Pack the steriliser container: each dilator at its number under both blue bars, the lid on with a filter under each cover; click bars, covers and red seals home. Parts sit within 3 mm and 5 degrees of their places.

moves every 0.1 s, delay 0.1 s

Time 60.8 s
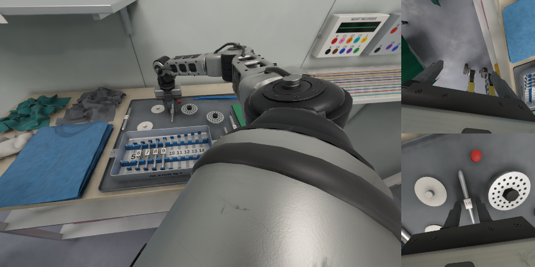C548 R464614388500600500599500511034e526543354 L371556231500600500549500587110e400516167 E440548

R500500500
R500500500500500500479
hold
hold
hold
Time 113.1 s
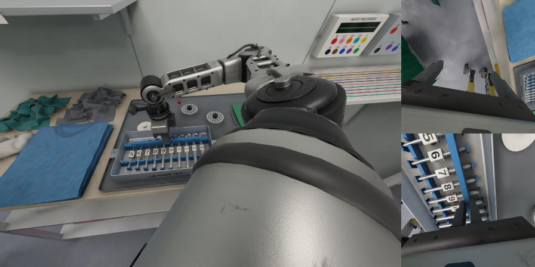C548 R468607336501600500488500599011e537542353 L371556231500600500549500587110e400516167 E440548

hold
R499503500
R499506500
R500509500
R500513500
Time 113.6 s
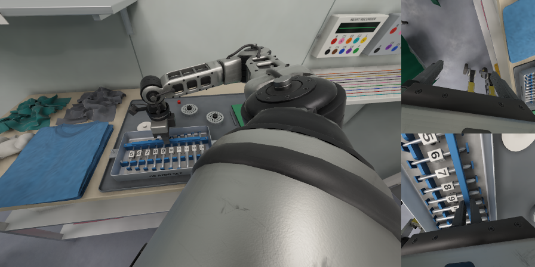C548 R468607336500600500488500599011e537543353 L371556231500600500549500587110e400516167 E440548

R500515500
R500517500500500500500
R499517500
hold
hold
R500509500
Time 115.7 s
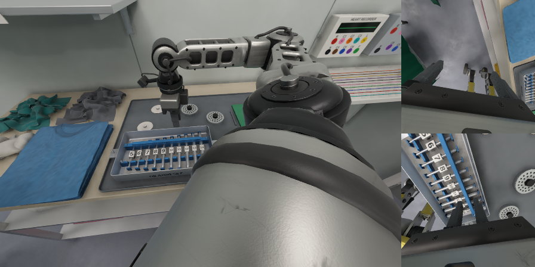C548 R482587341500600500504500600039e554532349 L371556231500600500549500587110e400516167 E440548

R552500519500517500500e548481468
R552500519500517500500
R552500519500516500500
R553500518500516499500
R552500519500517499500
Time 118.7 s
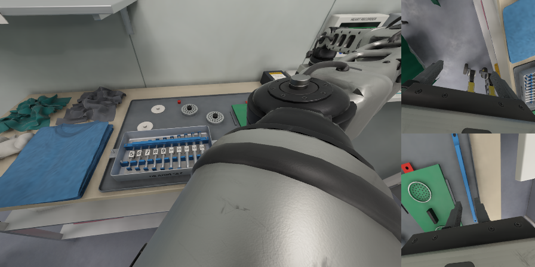C548 R610590387500600499599500512030e589523320 L371556231500600500549500587110e400516167 E440548

R500538501e499520503
R500533500
R500528500
R500523500
R500519500
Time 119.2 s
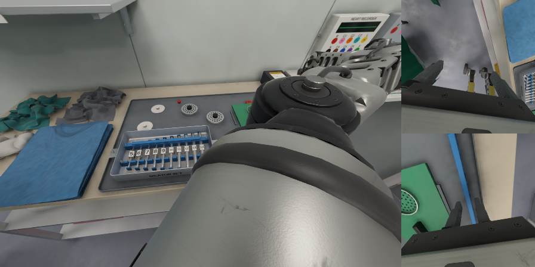C548 R609609388500600500599500512030e588532322 L371556231500600500549500587110e400516167 E440548

R500514500
R500508500
hold
hold
R500499500500500500470
hold
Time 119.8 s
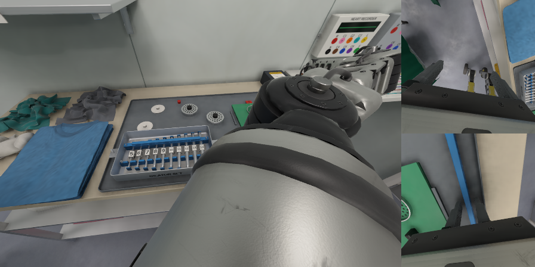C548 R609614388500600500599500512030e587535323 L371556231500600500549500587110e400516167 E440548

hold
hold
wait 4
R501501500
hold
hold
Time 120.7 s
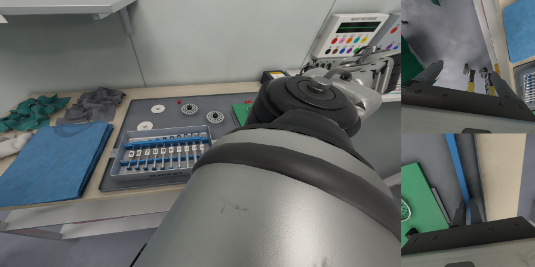C548 R610614388500600500599500512011e587535323 L371556231500600500549500587110e400516167 E440548

hold
R500495500
R500486500
R500472499
R497462498
R485462494500496500500e510477482
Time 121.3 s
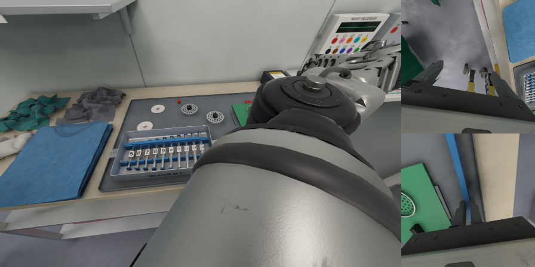C548 R610608387500600500599500512011e588531322 L371556231500600500549500587110e400516167 E440548

R471469489500491500500e512479477
R459482484500487500500
R452494481500485501500
R448500480499484501500
R448501480499484501500e504493488
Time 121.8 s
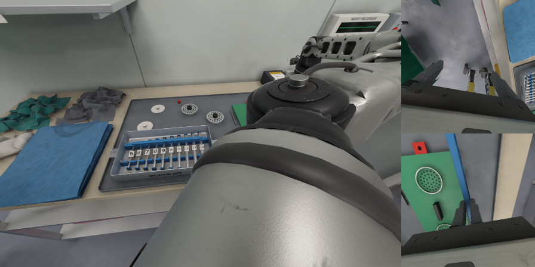C548 R593595381501600501596499529011e593520311 L371556231500600500549500587110e400516167 E440548

R448501480500484501500e503497492
R449500480500485501500
R449500480499485500500
R449501480499484500500
R448501480500484501500e497499507
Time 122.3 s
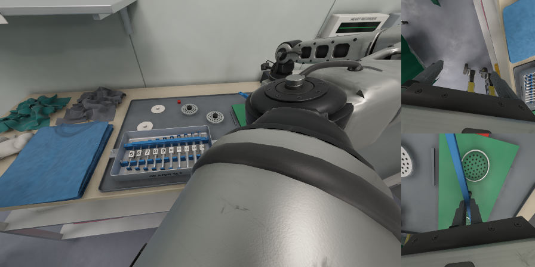C548 R569595371500600501585500553011e594517307 L371556231500600500549500587110e400516167 E440548

R449500479500484501500e496503510
R449499480500485500500e493503516
R449500480500485500500e490504521
R449500480500484501500e487505524
R449500480499484501500e486507527
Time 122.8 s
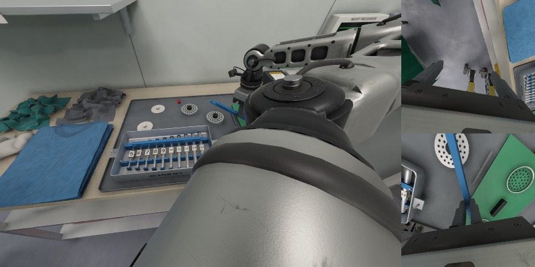C548 R538595359500600501564499577011e591517314 L371556231500600500549500587110e400516167 E440548

R449500480499484500500e481510532
R449500480500485500500e477512534
R450501480500485500500
R449500479500484501500
R451500476500484500500
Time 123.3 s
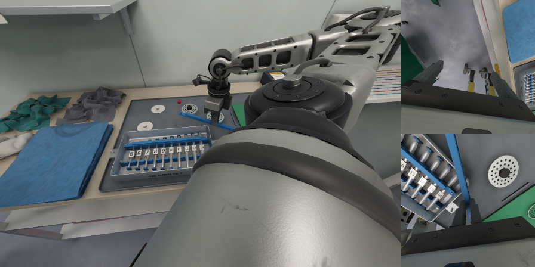C548 R511595348500600500539500592011e579523332 L371556231500600500549500587110e400516167 E440548

R453500473500484500500
R454500470500484500500
R456500467499484501500
R458500465500485501500
R460501465500485500500
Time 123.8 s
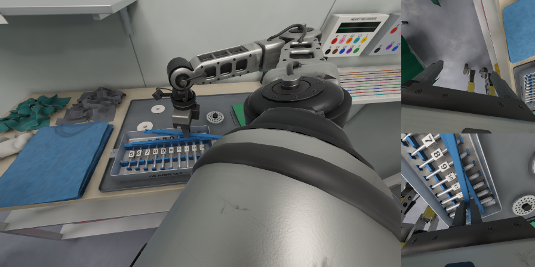C548 R488595334500600500512500599011e556532348 L371556231500600500549500587110e400516167 E440548

R465508470500487500500
R473515476499489500500e460513506
R485517486e476508502
R495514495500498501500
R500509499
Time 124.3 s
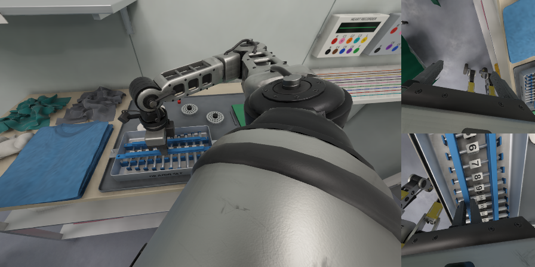C548 R470600318500600500488500599011e533540354 L371556231500600500549500587110e400516167 E440548

hold
hold
hold
R499501501
R499502501
R499505500
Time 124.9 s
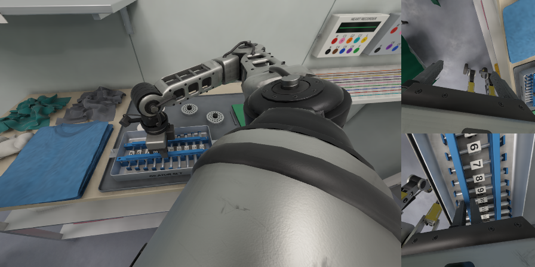C548 R470603318499600500488500599011e533541353 L371556231500600500549500587110e400516167 E440548

R500507499
R500508500
R500508500
R500505500
hold
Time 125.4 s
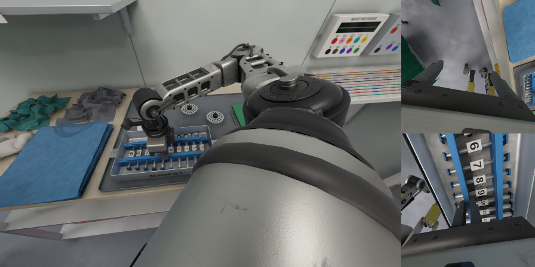C548 R470606318499600500488500599011e532542353 L371556231500600500549500587110e400516167 E440548

hold
R500503500
R500506500
R500509500
R500513500
R500516500
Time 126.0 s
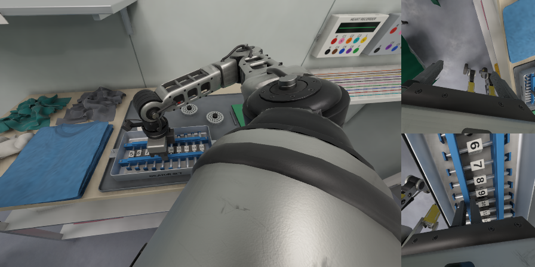C548 R469607318499600500488500599011e532543354 L371556231500600500549500587110e400516167 E440548

R500517500
hold
R501516501
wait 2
R501509500
R501503500499500499510
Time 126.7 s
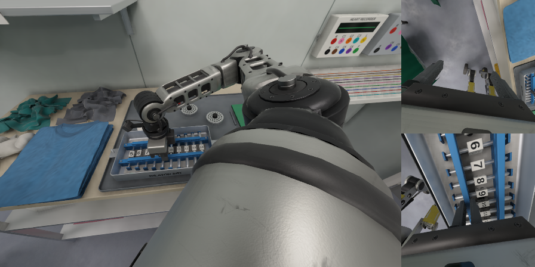C548 R469607319499600500488499599011e532543354 L371556231500600500549500587110e399516167 E440548

R501502500499500499509
R500499500
R500492500
R500486501
R504477504500502500500
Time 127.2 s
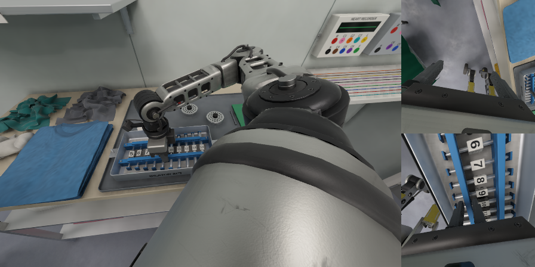C548 R470607318499600500488500599020e533543353 L371556231500600500549500587110e400516167 E440548

R510471509501505500500
R521479517500511500500
R530492525500516500500
R536499529500518500500
R537500529500519499510
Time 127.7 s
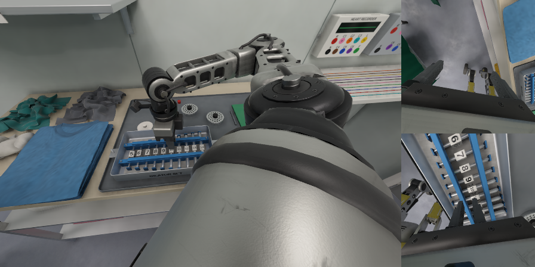C548 R478596325499600500503500600020e545536352 L371556231500600500549500587110e400516167 E440548

R537500528500519499500
R538500527500519500500
R541500524500519500500
R542500522500519500500e538484471
R542500519500519500500e533487470
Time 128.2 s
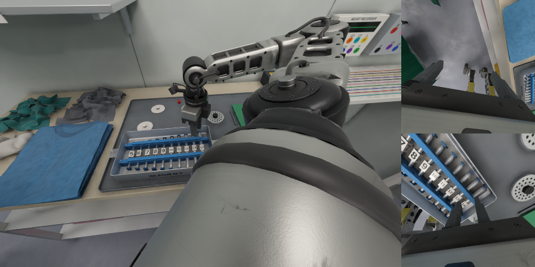C548 R498596340499600500538500593030e569526341 L371556231500600500549500587110e400516167 E440548

R543500517500519500500e531487468
R545501516500518499500
R545501514500518499500
R545500513500519500500
R546500513500519500500
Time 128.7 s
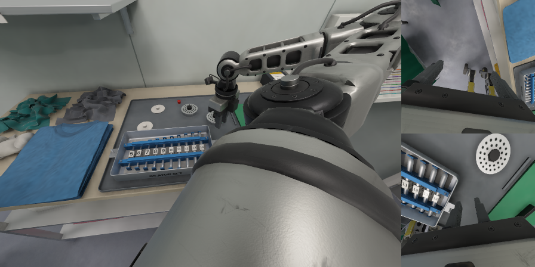C548 R522596349500600500567500574030e585518324 L371556231500600500549500587110e400516167 E440548

R546500513500519499500e515494472
R546500513500519499500
R546500514500519500500
R546500513500518500500
R545500513500518499500
